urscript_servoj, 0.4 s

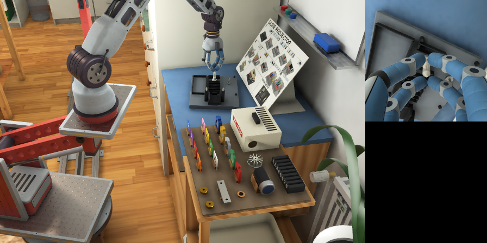R joints -49 42 94 -8 46 22, 695 435 90, 6 -8 -100, 84 54 1, 2, tips 18 -8 147, 18 10 146, -18 9 147, -18 -7 147. Torso joints 412. Base. Camera 821 -1081 924, -14 78 -61, 99 17 -1
servoj([-0.8508, 0.7310, 1.6326, -0.1333, 0.8039, 0.3797])
rq_move(251)
set_thumb([0.018, -0.008, 0.147])
set_index([0.018, 0.010, 0.146])
set_middle([-0.018, 0.009, 0.147])
set_ring([-0.018, -0.007, 0.147])
set_torso([0.412])
set_base([0.000, 0.000, 0.0000])

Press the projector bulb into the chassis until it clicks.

servoj([-0.8508, 0.7393, 1.6340, -0.1346, 0.7943, 0.3815])
rq_move(255)
set_thumb([0.018, -0.002, 0.145])
set_index([0.018, 0.003, 0.145])
set_middle([-0.018, 0.001, 0.144])
set_ring([-0.018, 0.002, 0.145])
set_base([0.000, 0.000, -0.0003])
